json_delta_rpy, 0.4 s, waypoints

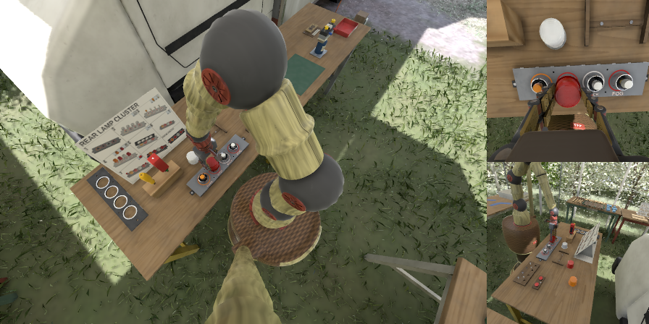R 385 78 106, 0 0 -100, 23 -97 0, 55. Base. Camera 20 157 897, 31 -24 -92, -60 -80 0

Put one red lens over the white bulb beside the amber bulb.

{"arm": {"position": {"x": 0.7, "y": 0.4, "z": -35.1}, "rotation": {"roll": 0.0, "pitch": -0.2, "yaw": 0.0}, "grip": 0.40}, "base": {"forward": 0.0, "left": -0.1, "turn_left": 0.0}}
